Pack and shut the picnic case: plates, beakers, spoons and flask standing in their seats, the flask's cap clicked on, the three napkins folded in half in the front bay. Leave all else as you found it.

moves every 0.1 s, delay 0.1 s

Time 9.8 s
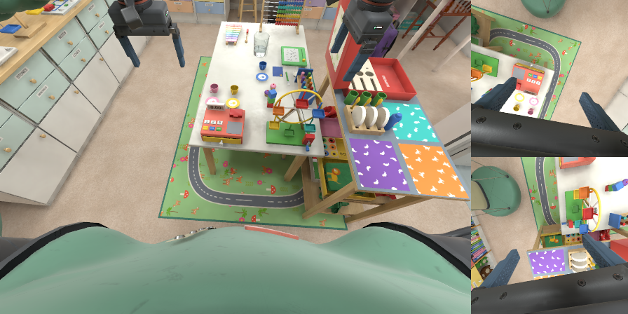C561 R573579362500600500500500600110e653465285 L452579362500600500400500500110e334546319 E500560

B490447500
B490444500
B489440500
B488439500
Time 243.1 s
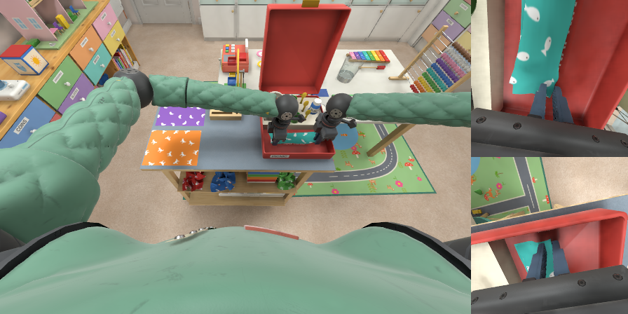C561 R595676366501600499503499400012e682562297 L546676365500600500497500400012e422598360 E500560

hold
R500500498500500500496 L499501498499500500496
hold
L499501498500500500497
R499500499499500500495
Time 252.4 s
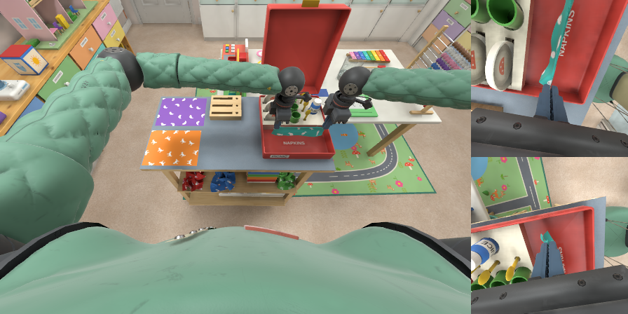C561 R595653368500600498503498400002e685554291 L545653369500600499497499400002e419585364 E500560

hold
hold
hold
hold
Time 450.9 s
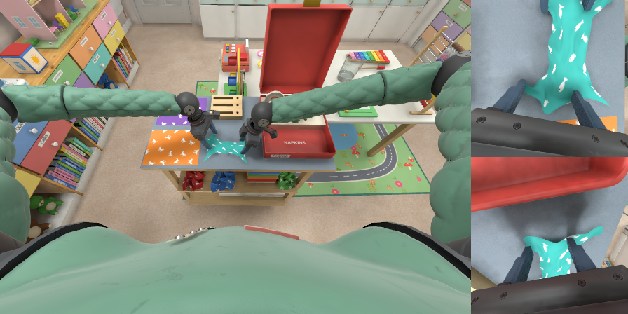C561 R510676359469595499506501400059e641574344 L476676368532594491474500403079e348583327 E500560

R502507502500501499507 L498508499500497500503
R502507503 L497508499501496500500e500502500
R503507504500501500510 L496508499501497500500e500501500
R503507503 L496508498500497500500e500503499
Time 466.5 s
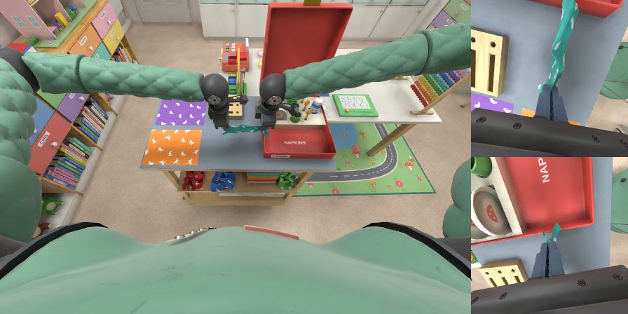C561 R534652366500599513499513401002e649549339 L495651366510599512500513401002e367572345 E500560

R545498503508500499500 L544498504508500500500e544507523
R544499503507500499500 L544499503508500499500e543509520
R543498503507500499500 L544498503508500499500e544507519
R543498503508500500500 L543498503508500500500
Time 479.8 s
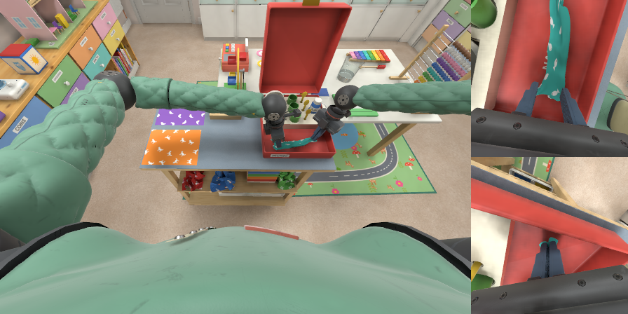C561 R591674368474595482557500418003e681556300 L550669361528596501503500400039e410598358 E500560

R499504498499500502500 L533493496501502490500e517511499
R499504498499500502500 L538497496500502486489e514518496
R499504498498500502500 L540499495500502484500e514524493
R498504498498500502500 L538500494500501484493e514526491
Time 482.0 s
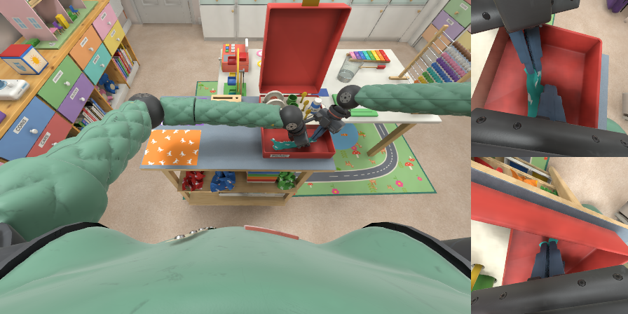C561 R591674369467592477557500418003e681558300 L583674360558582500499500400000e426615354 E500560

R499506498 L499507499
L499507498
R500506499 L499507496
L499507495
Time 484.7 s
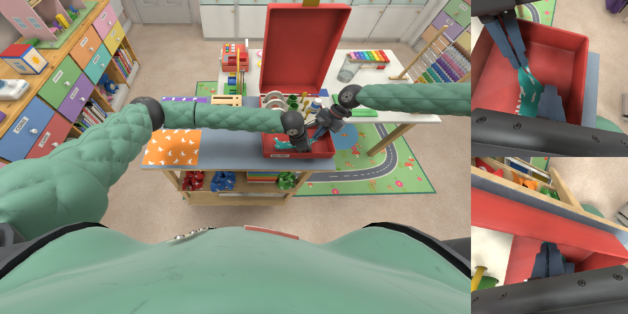C561 R593674370466591477557501418003e681558300 L584674355558581500500501400000e427617353 E500560

R501502499 L501504500
L500503499
R500500499 L500501499
R500498498 L500499499
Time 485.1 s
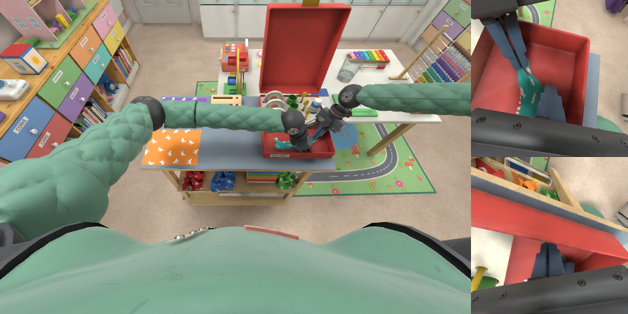C561 R593674370466591477557501418003e681558300 L584674355558582500499500400000e427617353 E500560

R500495498 L499496498
R499490499 L499491498
R498487498 L499486498e503492505
R498489497e498496504 L497488498
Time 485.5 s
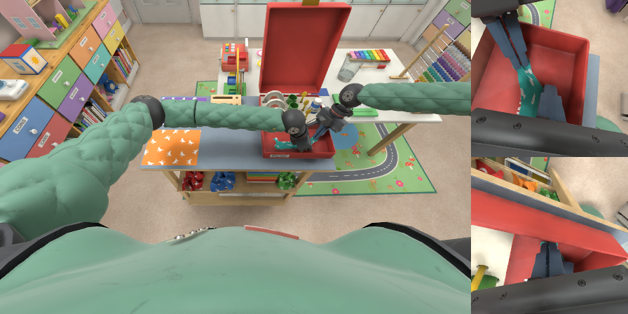C561 R592673369467592477557500418003e681557298 L584672355557582500499500400000e427616352 E500560

R499492495 L495494499
R499493495 L493497501
R499495495500500500505 L492498501
R499496496500503499500 L490497501
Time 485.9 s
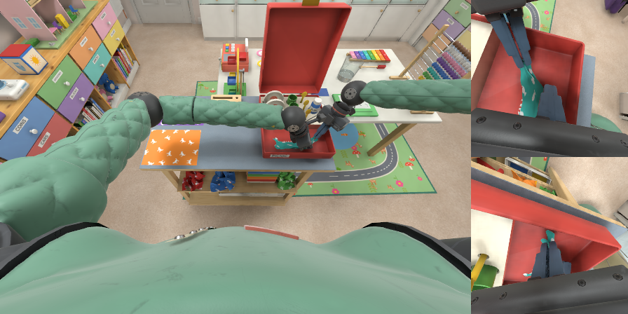C561 R592669368467592478557500418003e682555297 L583669355557582500499500400000e425613354 E500560

R498498497500507498508 L489497501
R497499498500511496500 L487496502
R497499498500514495505 L485496502
R497499498500515494500 L482495503
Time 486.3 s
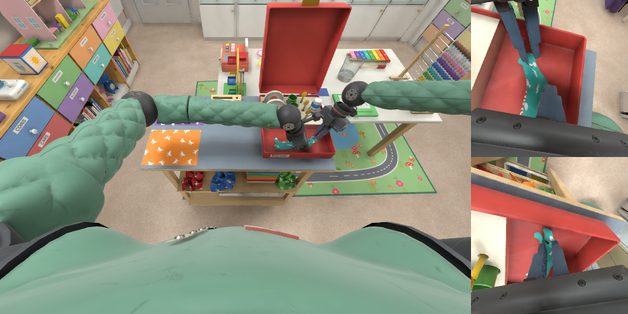C561 R592668367468593480549499413011e683555295 L578668356557582500499500400000e421613353 E500560

R497499497500515494504 L483495502
R497499498500515495500e497497506 L482496503
R497500498500515495505 L483497503500500500510
R498500498500515494500 L484498503500500501506
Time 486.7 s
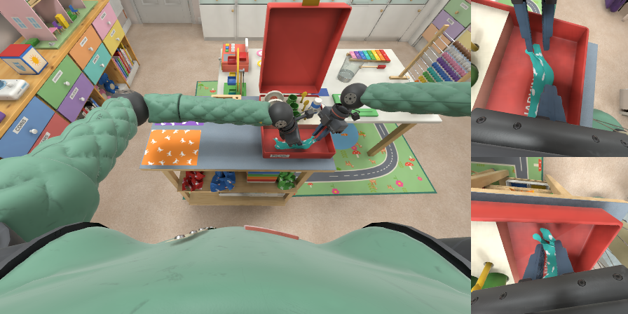C561 R591669366471595487528496404020e683554294 L571667358557582500499500400000e414611353 E500560

R497499497500515495505 L485499502500500502509
R497499497500515495500e498507503 L486499502500500505500
R498500497500515495505e499511501 L486499502500499507512
R498500498500515495500 L486500502500499507500
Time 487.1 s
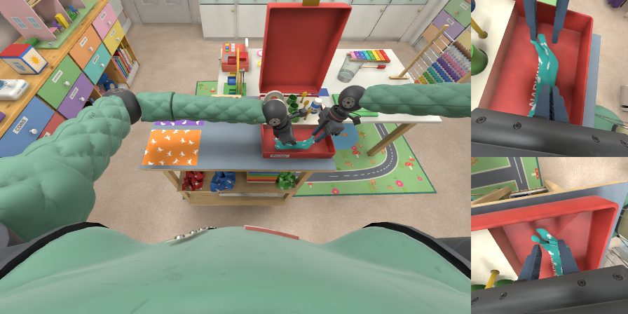C561 R590669366477597493505494400030e684553294 L565667359554584500500500400008e410609353 E500560

R497499497500515494504 L486501502500499507506
R496499497500515494500 L486502503500499508500
R497499497500515494505 L486501503500499508506e505488507
R498499497500515495500 L486501502500499507500
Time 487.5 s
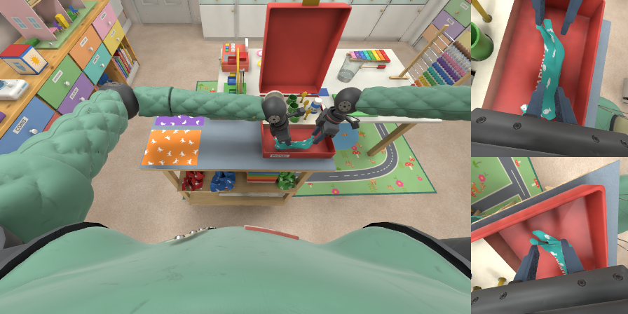C561 R589669365484599497482494402038e683555294 L559667360545589501501500400020e409604355 E500560

R498499497500515495505 L486501502500499507505
R498499497500515495500 L487501502500499507500
R497499497500515494505 L488501502500499507503
R497499497500514494500e492499515 L490501501500499506500
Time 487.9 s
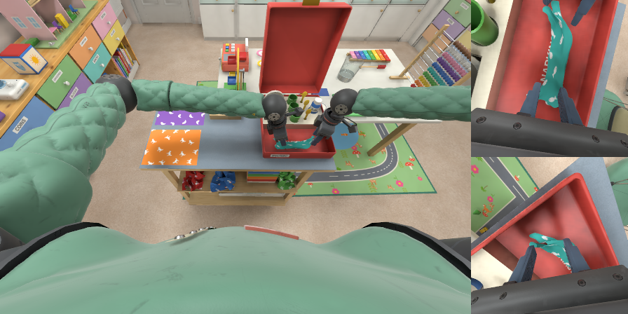C561 R589669364491600500460496408048e683555296 L554668362535594501503500400031e409600357 E500560

R497499497500514495500 L491500501500500505500
R498499497500512496500 L493499500500500503500
R498499497500509497500 L495499500500500502500
R499498498500505498500
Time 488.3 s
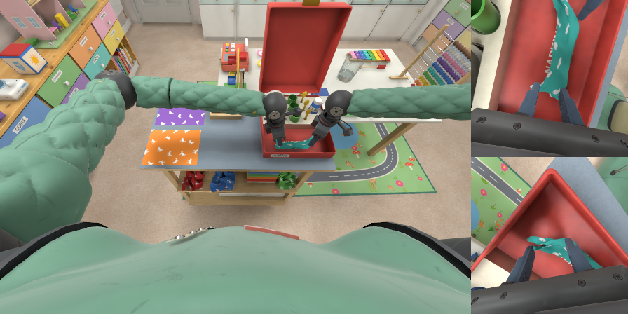C561 R588669363498600501443500418053e681555299 L550669362529596501503500400034e410597358 E500560

R499498499500502499503
hold
hold
L499499499
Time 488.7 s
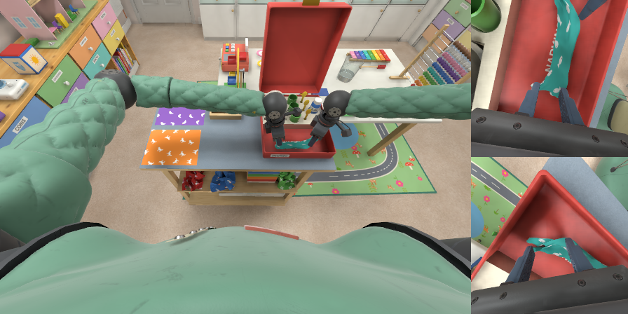C561 R588669363500600501439501421057e681555300 L550669363528596501503500400034e410597358 E500560

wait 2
R499503500499500500500 L500503499500499500500
R500507501499501500500 L501507499
R500510501 L500509499
R499510500 L500509499
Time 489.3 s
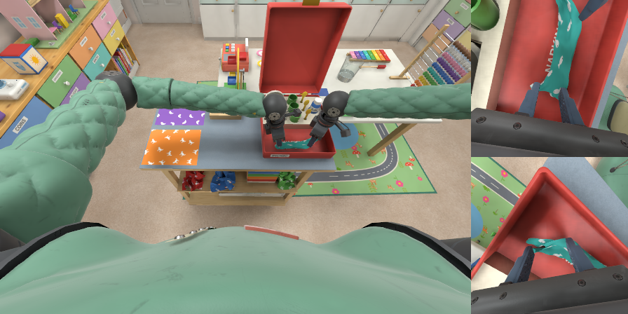C561 R588671363500600500439500421056e680556301 L550671363528596501504500400034e410598358 E500560

R499510499 L499510498
R499509499 L499510498
R500507499500500500497 L499509498
R500509499 L499510499500500501504
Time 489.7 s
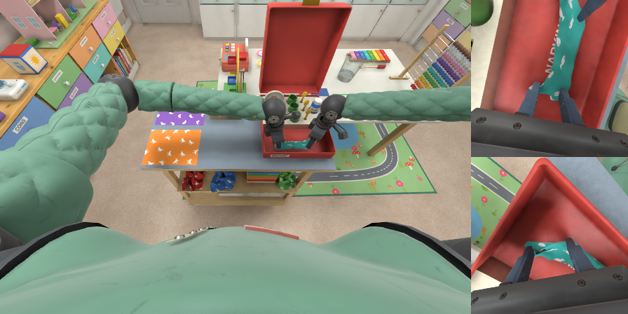C561 R588675364500600500438500421056e679558302 L550674363528596501504500400034e411600357 E500560

R501509499500499499500 L498510499
R501509499500498499504 L498510499500501501507
R502509499500497499500 L497510499
R502509499500497499505 L496510500500501500503
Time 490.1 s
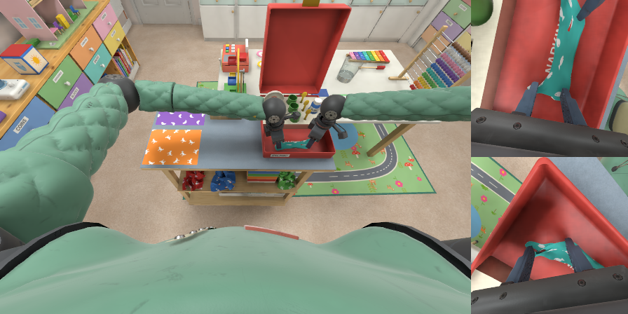C561 R588675365500600500440500420054e680558304 L551674364528596501503500400039e412600358 E500560

R502509498500498499500
R503509498500498499503 L496510500500501501503
R503509498500497499500 L495510500
R503509497500497499503 L495510500500501501504
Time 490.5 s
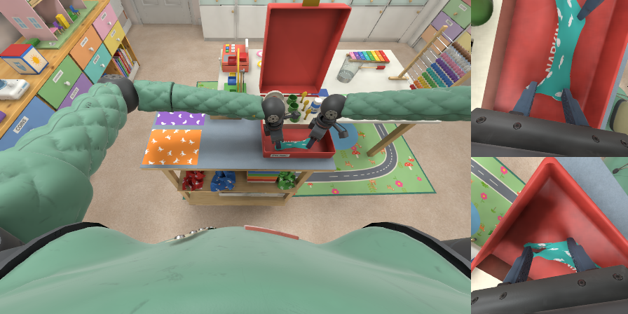C561 R589675365499600500442500418060e680558304 L550674364528596500502500400044e411600358 E500560

Re496502506 L495510500
R503509497500498499503 L495510500500501501504
R503509498500497499500 L495510500
R503509497499497499504 L495510500500500501504
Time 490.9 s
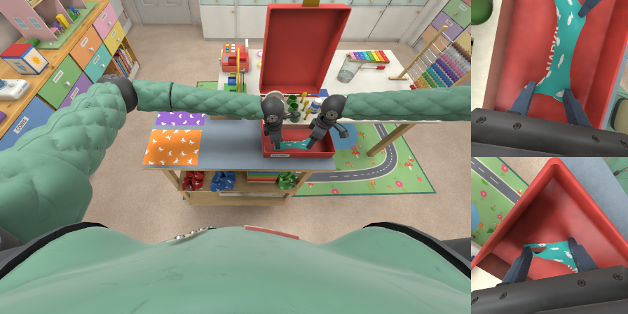C561 R589675365499600500445500417063e680558303 L550675364529596500501500400049e410600358 E500560

R504509497499497499500 L494510500
R504509498500498499503 L494510500500501502504
R504509498500498499500 L494510500
R504509497499498499504 L494510500500500501504
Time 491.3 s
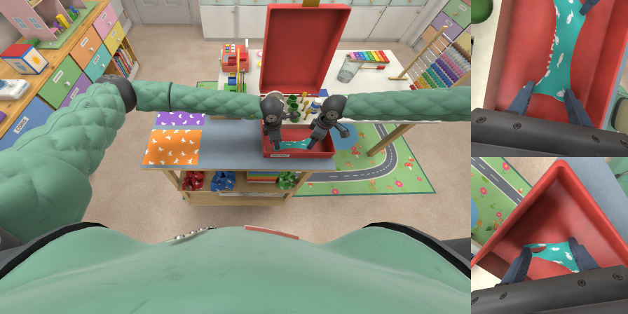C561 R589675365499600500448500415065e680558303 L549675364529596500500500400053e410600358 E500560

R504509497499498498500 L494510501500500501500
R504509498499498498504 L494510501500501502505
R504509498499497499500 L493510501
R504509497
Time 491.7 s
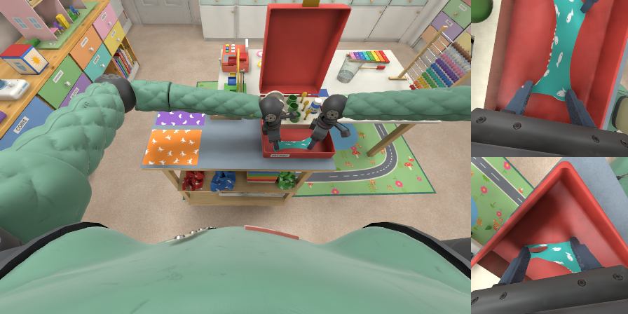C561 R590675366499600500450499414070e680558303 L548675365529596499498500400058e409600358 E500560

hold
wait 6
R504509497499499499503 L494510500500500502503
L493510501500500502505
R504509498499498498500 L493510501
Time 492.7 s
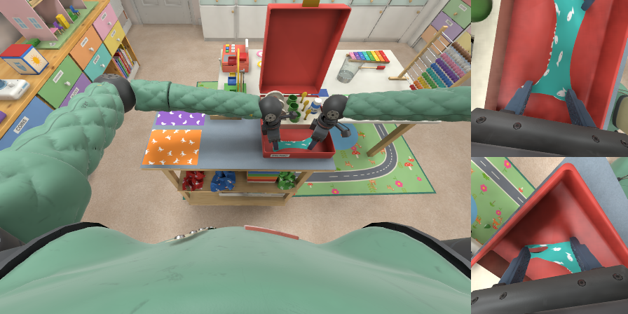C561 R590675365499600500451500413070e680558303 L548675365529596499498500400058e409600358 E500560

R504509498499498498503 L493510501500499502505
L493510500
R504509498500498499503 L493511500500500501504
L493511500
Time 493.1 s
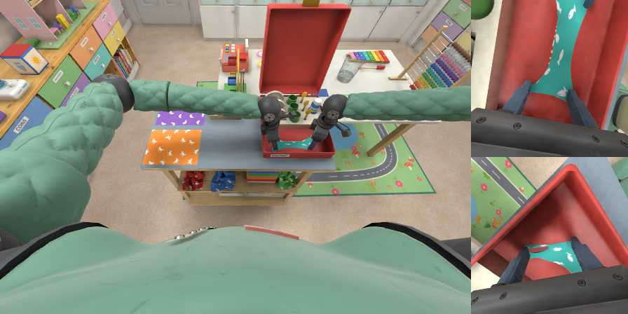C561 R590675366499600500452500412072e680557303 L547675365529596499498500400062e408600358 E500560

R504509498499498499503 L492511500500499502504
L492511501
R503509498
R503509498499499499500
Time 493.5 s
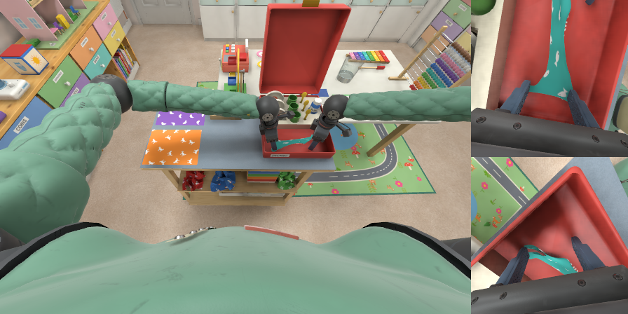C561 R591675366499600501454500411075e680557303 L546675365529596500499500400066e406600357 E500560

hold
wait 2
R502508497
L498510499
R502507497 L499510499
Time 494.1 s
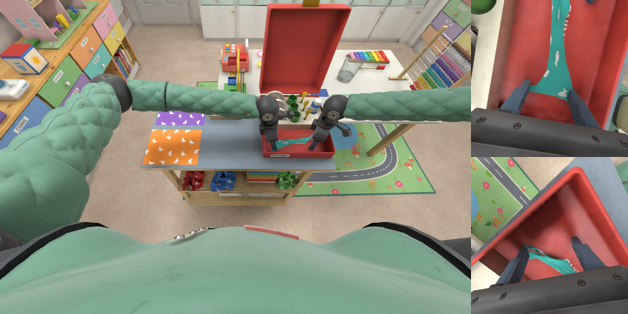C561 R591675366500600501455501411075e680557303 L546675365529596500499500400066e407600357 E500560

L500510499500500501490
R502506497 L501509499
L502509499500500501497
L502509499500500501508
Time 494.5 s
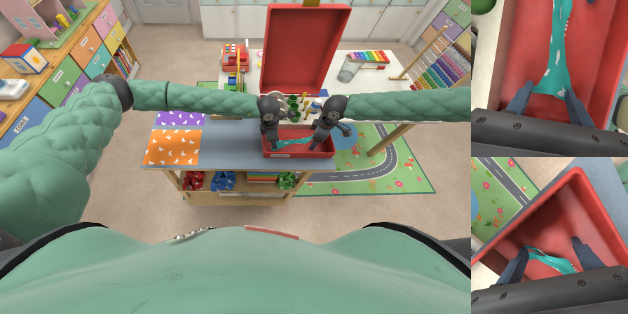C561 R591675366500600501455501411075e681557302 L546674365528596500499500400056e407599357 E500560

R501505497 L503508499
R501504497 L503508498
L503508498
R501502498
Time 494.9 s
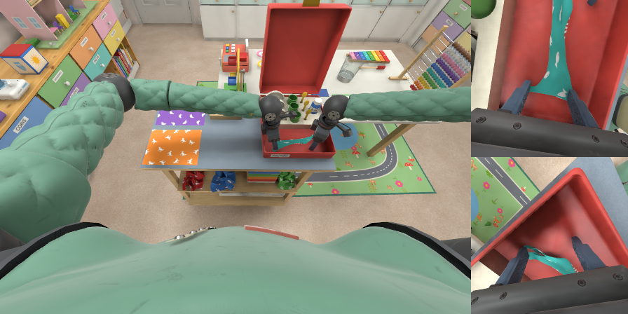C561 R591675365500600501455501411076e681557302 L547674365527596500499500400064e409599358 E500560

R501501498
R501500498
R500498498
R499497498
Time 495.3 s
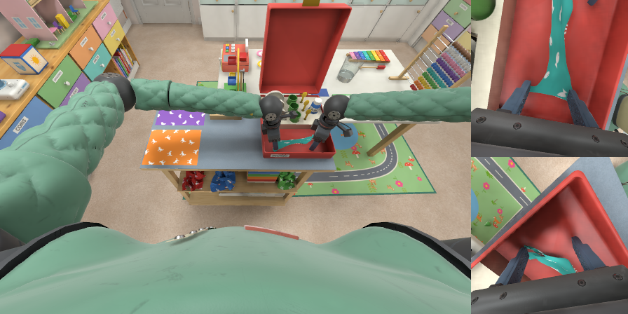C561 R592675365500600501455501411076e681557301 L547674365527596500499500400064e409599357 E500560

R499495499
R499491499
R499489499500501500497
R498491500500505500500e497497505
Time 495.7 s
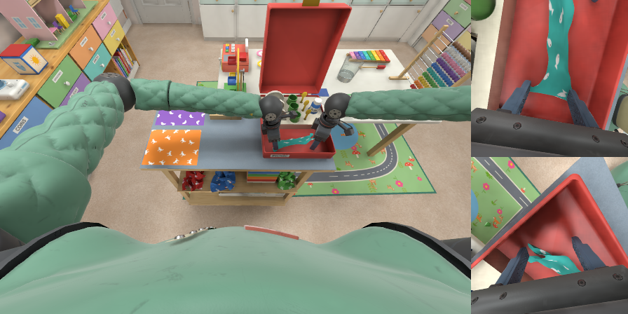C561 R591673365500600500455500411076e681557300 L547674365527596500499500400064e409599357 E500560

R498495502500510500500e497498506
R497498503500513500496e495502508
R496498504500515500492
R496498504500515500500
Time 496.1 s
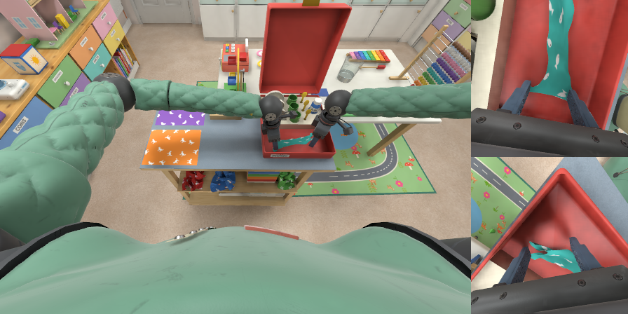C561 R591671366500600500442500419065e681556301 L547674365527596500499500400064e409599357 E500560

R497498504500515500496
R497498503500516500500
R496498503500515500497
R496498503500513500500
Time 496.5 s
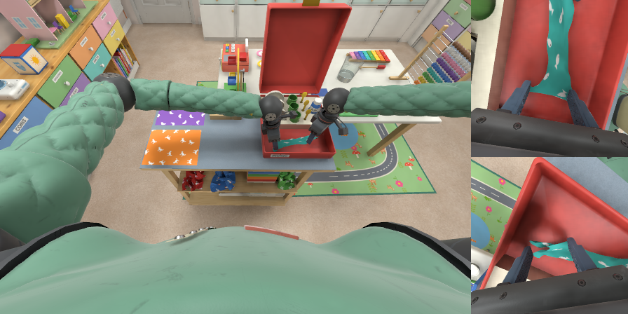C561 R589671368500600500425500434058e680557302 L547674365527596500499500400064e409599357 E500560

R497498503500511500500e495501508
R498498501500506500500
hold
hold
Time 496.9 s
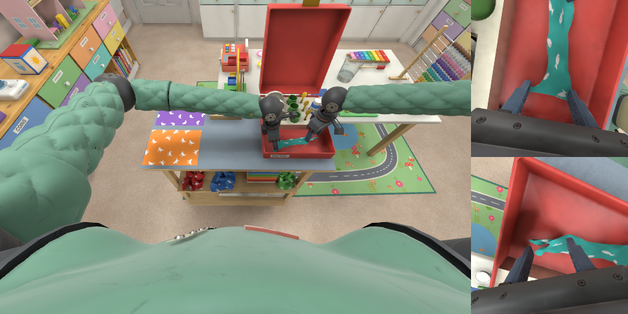C561 R588671369500600500417500444058e679557303 L547675365527596500499500400064e409599357 E500560

hold
R498499500500495499500
R496500501500490499497
R495500501500487500500
R495500501500486500500
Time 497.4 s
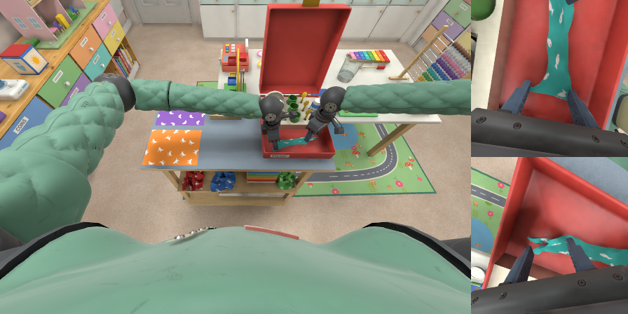C561 R588671369500600500423500436055e678557304 L547675365527596500499500400064e409599357 E500560

R495499501501487500500
R495499501501489500500e495497509
R497499500500493500500e496498508 Le503504500
hold
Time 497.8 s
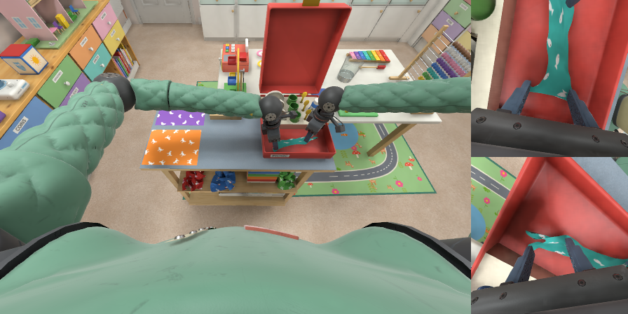C561 R586671370500600500435500424055e677556306 L547674365527596500499500400064e409599357 E500560

hold
hold
hold
R499501499
R499503499500501500500
